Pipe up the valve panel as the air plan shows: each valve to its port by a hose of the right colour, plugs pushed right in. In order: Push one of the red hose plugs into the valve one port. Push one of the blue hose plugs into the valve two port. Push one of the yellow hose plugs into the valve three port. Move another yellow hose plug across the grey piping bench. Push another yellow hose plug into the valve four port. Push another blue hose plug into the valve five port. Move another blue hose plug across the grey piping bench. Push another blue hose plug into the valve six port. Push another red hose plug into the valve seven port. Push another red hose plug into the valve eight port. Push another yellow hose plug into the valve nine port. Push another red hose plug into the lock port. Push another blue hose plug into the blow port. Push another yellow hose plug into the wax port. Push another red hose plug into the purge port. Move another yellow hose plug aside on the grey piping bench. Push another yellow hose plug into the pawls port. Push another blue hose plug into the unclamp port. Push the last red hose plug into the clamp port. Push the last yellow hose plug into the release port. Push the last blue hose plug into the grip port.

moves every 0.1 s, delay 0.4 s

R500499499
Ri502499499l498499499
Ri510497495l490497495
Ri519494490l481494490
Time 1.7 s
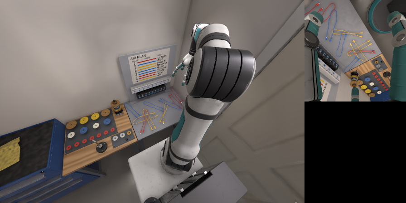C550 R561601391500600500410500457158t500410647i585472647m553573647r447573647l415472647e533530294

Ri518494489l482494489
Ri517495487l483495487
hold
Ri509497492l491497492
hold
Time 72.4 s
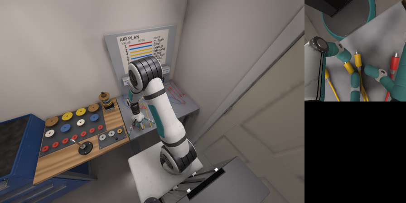C550 R479695347518592464459540582036t500476633i613464629m515520632r483523634l389464631e497549325

hold
R502493499
R503487500
R508483505501502500500
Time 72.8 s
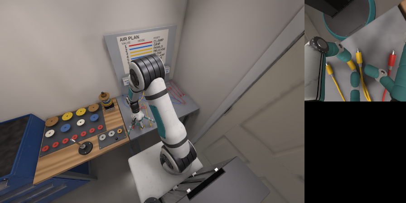C550 R479692347518592464459540582033t500476633i613464629m515520632r485520633l389464631e498549325

R516483512501503501500
R528490520500502501500
R536499526500502500500
R535502527500503499500
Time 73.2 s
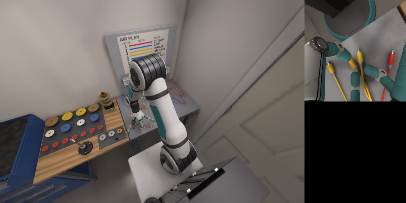C550 R479690347518592464459540582033t500476633i613464629m515520632r486520633l389464631e499547323

R530502523500503499500
R519506513
R508509504500500499500
R502507500
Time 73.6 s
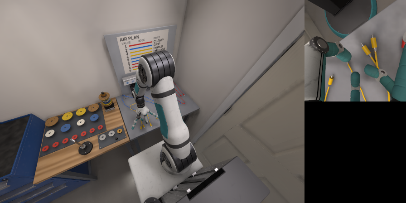C550 R492686357515592464463539584033t500476633i613464629m515520632r486520633l389464631e508546326

R500502500500500500500
hold
hold
R502504495500501500500
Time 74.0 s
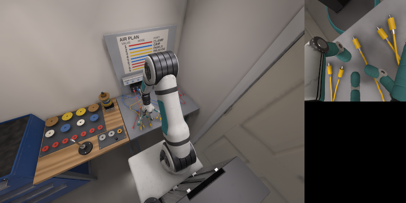C550 R498688362515592463465540585033t500476633i613464629m515520632r486520633l389464631e509548330

R502509490500502500500
R503513486500504500500
R503515483501506500500
R503514485501506501500
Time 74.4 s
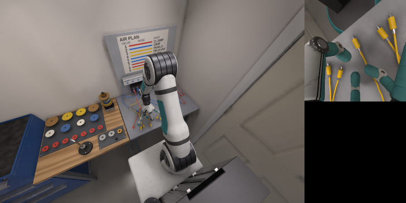C550 R498689362515592463465540585033t500476633i613464629m515520632r486520633l389464631e509548330

R503512489500504501500
R502511494500502500500
R501510497
R501507499500501500500
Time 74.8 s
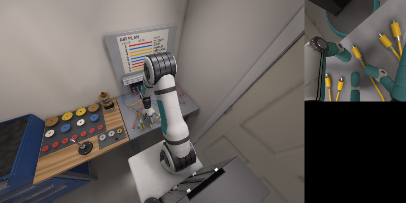C550 R499696355513592462471540587033t500476633i613464629m515520632r486520633l389464631e509550332

R501503500
R501501500
hold
hold
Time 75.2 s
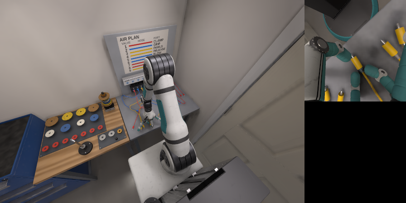C550 R499701353512592462474540588033t500476633i613464629m515520632r486520633l389464631e508552334

Rt500503500m498498500r502497500
Rt500507500m496495500r504495500
Rt500509500m494493500r506492500
Rt500510500m493492500r503496500
Rt500505500m497497500r503496500
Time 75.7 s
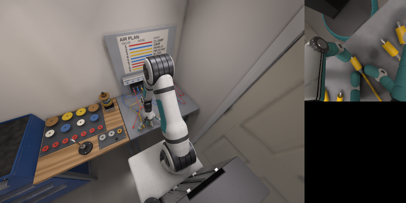C550 R499701354511592462474539588032t500476633i613464629m515519632r486519632l389464631e508552335

Rt500500499m499500499r502499499
Rt500500498i498501502m498499497r503498497l500501500
Rt500501498i494502505r503497497l503501503
Rm497498498l505502505
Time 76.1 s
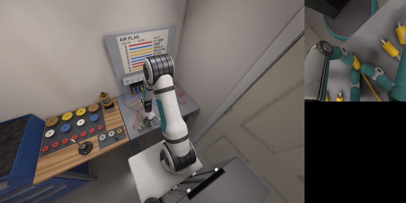C550 R499701353511592462474540588015t500486633i613464629m510512634r489513633l389464631e508553335

R501500499i494502505r503498498l505501504
Ri494502505l505501504
Ri494502505
Ri494502504
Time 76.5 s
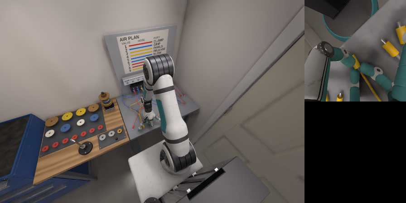C550 R499701353511592462474540588014t500487631i610464631m510512632r490512633l391465633e508553335

Ri494502504l501501501
R501498500i495501503
R501495500i495501503
R501492499i496501502
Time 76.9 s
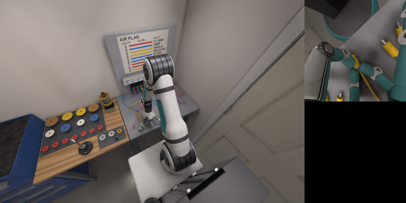C550 R499701353511592462474540588012t500488630i603467637m510511632r490511632l397466638e508553335

R501490499
R500487499i498501501
R501483499
R501481500
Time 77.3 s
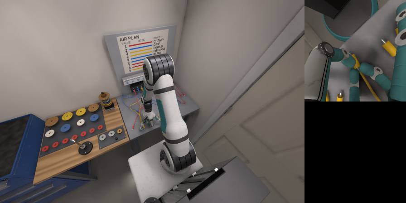C550 R499700353511592462474540588012t500488630i596469642m510511632r490511632l398467638e508551334

R501482500
R501486500
R501493499
hold
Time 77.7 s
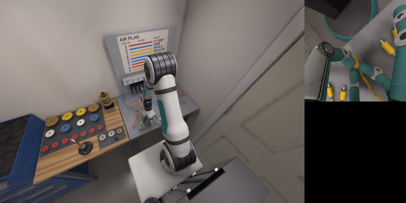C550 R499694353511592462474540588012t500488630i594470643m510511632r490511632l398467638e510547329

hold
hold
hold
R502499506501504501500t500502499i499500501m497498497r504498497l501500500
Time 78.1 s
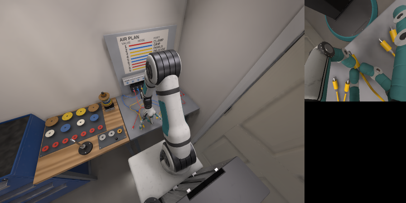C550 R499689354511592462474540588012t500488630i594470643m510511632r490511632l398467638e511545327

R502498513502509501500i497501501l502500501
R503497521502517502500m496498497
R504496527503525503500i497501501l505501503
R504496531503530503500l505502503
R503496530502533504500
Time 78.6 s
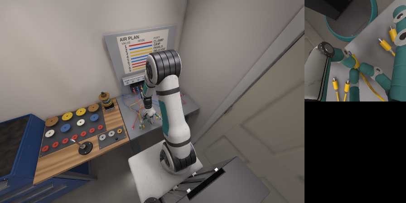C550 R499689355510592462476539589012t500488630i593470643m510511632r490511632l399467639e511546327

R502497529500535504500l504501502
R502497527499536505500l504501502
R501497526498535505500
R501497525496535505500l503501502
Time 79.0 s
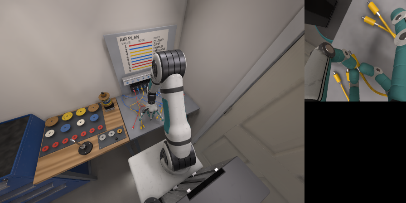C550 R500688368491593466513535593011t500489629i590471644m510511632r490510632l404469642e519547331

R500498524495535506500i499500501l503501501
R499498524494535507500l502501501
R499498524493535507500
R499498524492535507500l501501500
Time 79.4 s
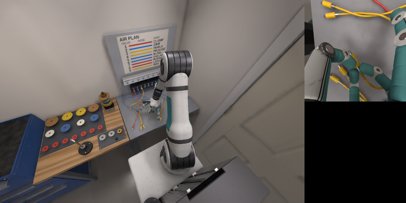C550 R500687380468591474557540571011t500489629i590471645m510511632r490510632l407470644e525549335

R499498523491534508500
R498498523491533509500
R498498524490533510500
R497498524489532510500
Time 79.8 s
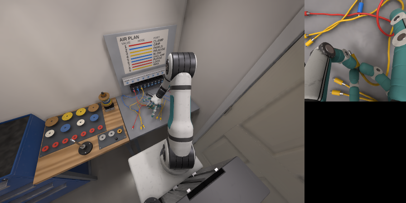C550 R499686391450586486579551533011t500489629i589471645m510511632r490510632l410471645e529552337

R497498524489531511500
R496498526488531512500t500501500m496498498r504498498
R496498527488530512500
R495498528488529513500
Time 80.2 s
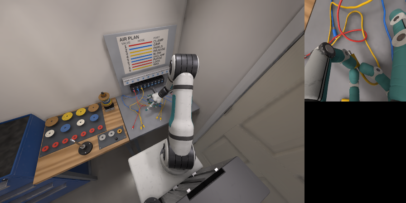C550 R498685402436577504576563483010t500489629i589471645m510511632r490510632l411472645e533555340

R494498530489528514500t500501500m496497498r504498498
R493498532490527514500
R492498534491523513500t500501500r505498498
R492498533493518512500t500501500m495497497
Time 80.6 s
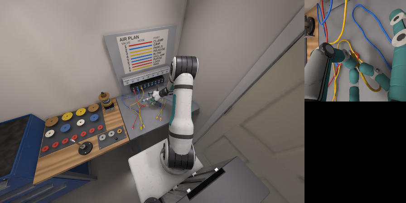C550 R496685415430568522545566440010t500490629i589471645m510511632r490509632l411472645e535558343

R492498529497513509500
R492498523499508505500t500501500r505498497
R493498515500504502500
R495499509t500501500
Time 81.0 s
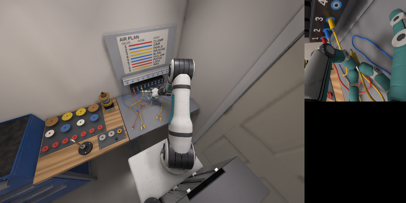C550 R493684432429557542498558419008t500491629i589471645m510510632r490508632l411472645e533565349

R498499504
Rt500501500
hold
hold
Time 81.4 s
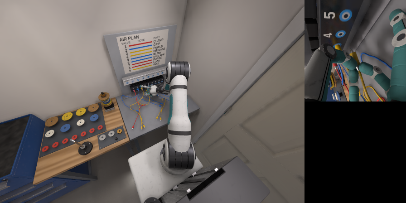C550 R490684441430553548485556418007t500491629i589471645m510510632r491508632l411472645e532568351

Rt500501500m495497497
hold
R499498499
hold
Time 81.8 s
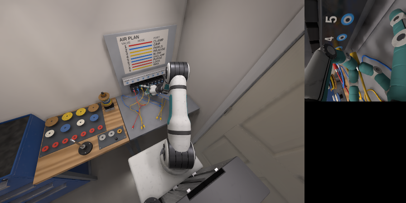C550 R490684443430553549485556419007t500492629i589471645m510510633r491508632l411472645e531569352

Rm494496496
hold
hold
R499497503499498503500t500501500r506498497
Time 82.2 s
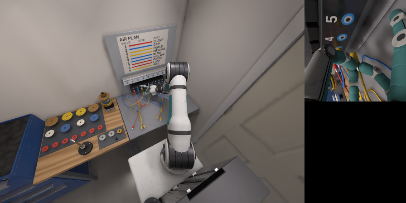C550 R490683443430552549485556419007t500492629i589471645m510510633r491508632l411472645e531568351

R498495507497496505500
R499495509497496506500
R499496508497496506500
R498497506
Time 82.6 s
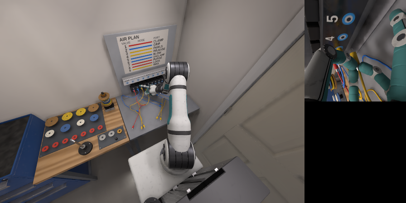C550 R489683443430552548485556418007t500492629i589471645m510510633r490508632l411472645e532569352

R497498506
R496499505
R497500505
R500499504
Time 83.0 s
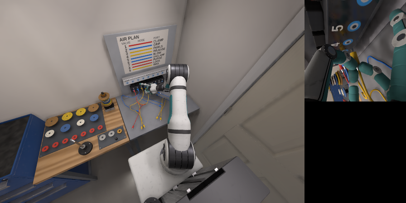C550 R488682446423548542486551415006t500493629i589471645m510510633r490508632l411472645e533573354

R502498504
R502499504t500501500
R502499503
Rr506497496
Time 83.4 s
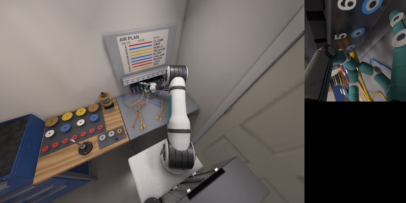C550 R487682449423548541486551415006t500493629i589471645m510510633r490508632l411472645e532575356

R501499502
hold
hold
Rt500502499i501500499m494495495r507496495
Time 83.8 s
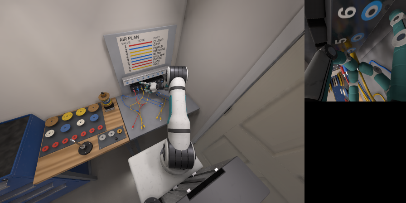C550 R488682450423548541486551415006t500493629i589471645m510510633r490508633l411472645e533576356

Rt500503498m493493494r508495494
R498498503t500504498r508494494
R497498505m492493493
R497499506
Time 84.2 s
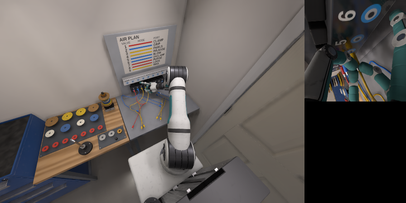C550 R488682451422548541486551415006t500494629i589471645m510510633r490508633l411472645e533576356

R497499508i499500501r509494494
R497498507
R497498507
R497498508
hold
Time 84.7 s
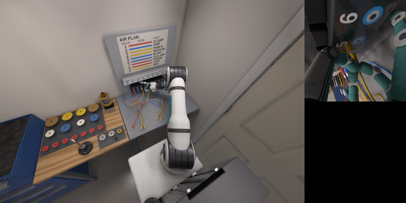C550 R487682452422548541486551415004t500497627i590471645m510509633r490507632l411472645e532578357

hold
R499498503t500499501m493494495r508495495
R501498500t500498502m494495496r507496496
R502498498t500497502m494496497r507497497
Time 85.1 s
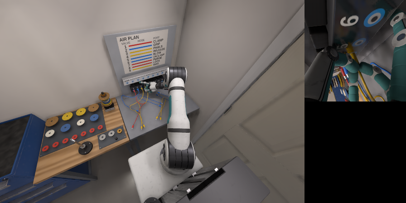C550 R487682453422548541487550415004t500497627i589471646m510510633r490508632l411472645e532578358

R502498496t500497502
R503498494t500498502m495497497r506498497
R504498493i501500499l499499500
R504498492i503499499r506499497l498499499
R504498494i504499498r505499498l497499499
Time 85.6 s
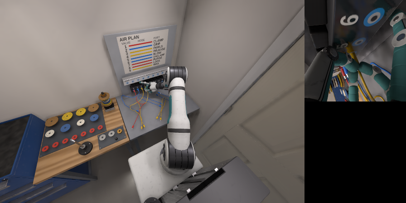C550 R488682452423548541486551415004t500496628i589471646m510509633r490507633l411472645e533577356

R503499496t500500501i504499498m496499498l496499498
Ri503499498l496499498
Ri503499498m496499498l497499498
R501499497
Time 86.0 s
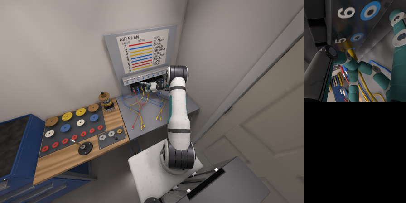C550 R489681449423548542486551415003t500494630i591470645m509507633r492506632l410471644e533575355

Rt500496502i514496491m498502500r502503500l485495489
R502498495t500492502i513496491m499506500r500507500l486495490
R504497493t500489501i512496491m502510499r498511499l488496491
R506496491t500489501i509497493m504513499r495514499l494498496
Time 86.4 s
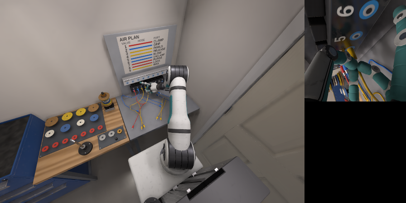C550 R489681449423548542486551415002t500494631i594469642m509507633r492506633l406470642e533575355

R507495488t500490500m507512499r493512499l496499497
R510494485m505506500r495505500l497499497
R513492481498502500500m502501501r498501501
R515492478493513497500r500499501l498499498
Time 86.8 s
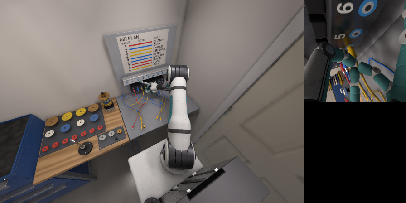C550 R490681448423548542486551415012t500486632i607465634m508511633r492511632l392465633e534574355

R514493477487525493500l498499498
R512497477484531490500m500499500r500499500
R511502480483534489500l496499496
R510505482483535489500
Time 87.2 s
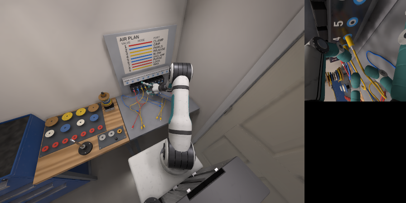C550 R494679441423548542485550415034t500476633i612464630m514521632r486521632l391465632e536569351

R510505484483535490500
R509505486484535491500
R509504486485536491500
R508503486486536491500
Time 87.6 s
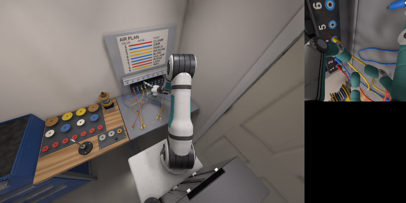C550 R501678433453567557452535419033t500476632i611464631m514520633r486520632l391464633e529553339

R508502487489536491500
R509503487489537492500
R510503488488539493500
R510503487487539495500
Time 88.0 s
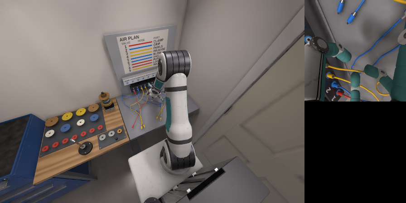C550 R507682425498587550416526452033t500476632i611464631m514520633r486520632l390465632e518547332

R511503486486538496500
R513505486485537497500
R513508486484534498500
R510510490488524499500
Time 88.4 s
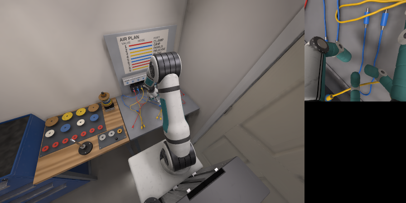C550 R512683419530592525405531500033t500476632i611464631m514520633r486520632l390465632e512553336

R505511495494512500500
R502507497497505500500
R501502498499501500500
hold
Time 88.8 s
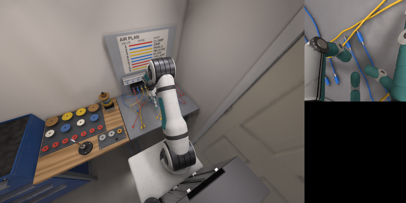C550 R517686411536592486417538540033t500476632i611464631m514520633r486520632l390465632e513563345

hold
hold
hold
R501500500
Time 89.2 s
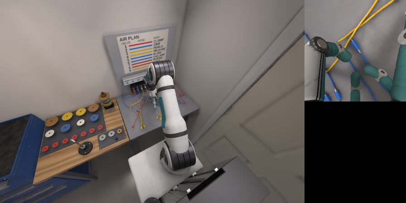C550 R518689410535592480420540544033t500476632i611464631m514520633r486520632l390465632e513565347

R501500501
hold
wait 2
R503504496
R507509493
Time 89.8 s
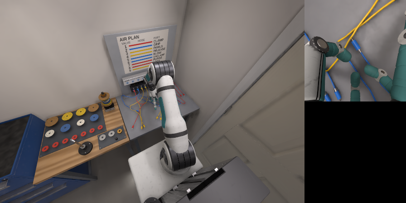C550 R518689411535592480420540544033t500476632i611464631m514520633r486520632l390465632e513565347

R510513490
R511514488
R510514489
R508512493501500500500
R504511496
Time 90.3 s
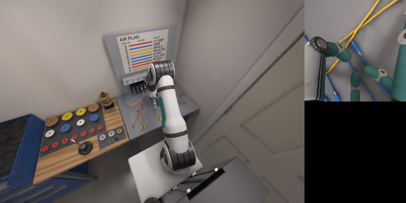C550 R519691409535592480420540544033t500476632i611464631m514520633r486520632l390465632e513565348

R501509498
R501506499500499500500
R501503499
R501501499
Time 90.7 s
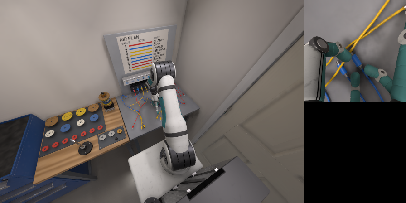C550 R523698405535592481420540545033t500476632i611464631m514520633r486520632l390465632e515567349

hold
hold
Rt500503500m498497500r502498500l497499497
Rt500507500m496495500r504495500
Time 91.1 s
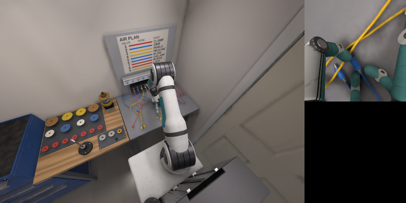C550 R523701405535592481419540544032t500476632i611464631m514520632r486520632l390465632e514568350

R501501499t500510500m494492500r506492500
hold
Rt500501499i500500499m499498499r501499499l498499498
Rt500500498i497501502m498499498r501500498l501500501
R500499499i495502504l504501503
Rt500503499i496501503m497497498r503497498l505501504
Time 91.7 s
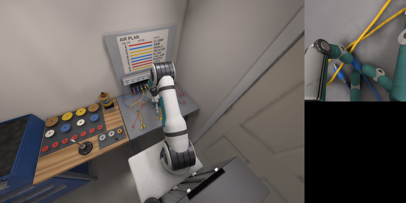C550 R523701405535592481419540544018t500484633i611464631m511514633r489514633l390465632e514568350

Ri498501502l504501503
Rl505502504
R501500499i501500499
Rr503499499l504501503
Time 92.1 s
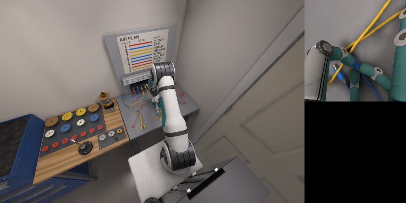C550 R523701405535592481419540544016t500485631i605466636m510512632r489513632l392465634e514568350

Rl502501501
hold
R501498500i503499498
R501495499l503501502
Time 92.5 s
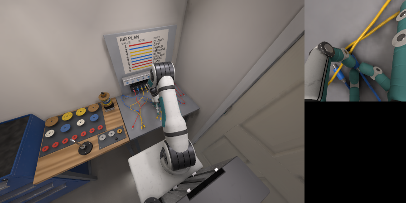C550 R523702405535592481419540544012t500488630i601467639m510510632r490511632l398467639e514568350

R500491499l504501502
R500489499l504501502
R500487500
R501484500l503501501
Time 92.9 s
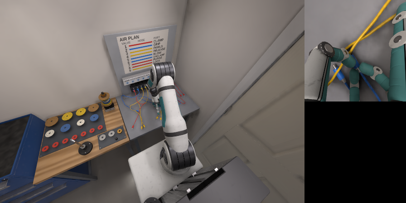C550 R523701405535592481419540544012t500488630i599468640m510510632r490511632l400468640e514567349

R501482499
R501481499
R500485499
R500493499
